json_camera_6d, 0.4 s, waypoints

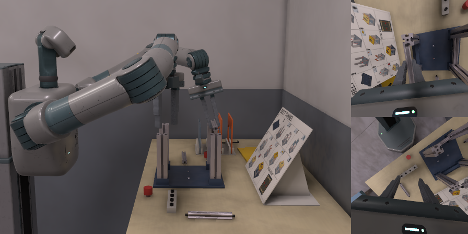R -30 19 1445, 0 98 20, 69 -14 71, 64. L 151 29 1683, 26 95 15, -97 25 6, 19. Base. Camera 580, 0 -98 -20
{"right": {"position": [-0.030, 0.019, 1.445], "rotation": [-0.727, -0.137, 0.673, 0.687, -0.145, 0.712], "gripper": 0.064}, "left": {"position": [0.151, 0.029, 1.683], "rotation": [-0.021, 0.162, -0.987, -0.966, 0.251, 0.062], "gripper": 0.019}, "base": [0.000, 0.000, 0.000]}

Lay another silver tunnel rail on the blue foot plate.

{"right": {"position": [-0.031, 0.020, 1.445], "rotation": [-0.726, -0.138, 0.674, 0.688, -0.136, 0.713], "gripper": 0.064}, "left": {"position": [0.151, 0.035, 1.687], "rotation": [-0.013, 0.175, -0.984, -0.966, 0.253, 0.057], "gripper": 0.001}, "base": [0.001, 0.000, 0.001]}
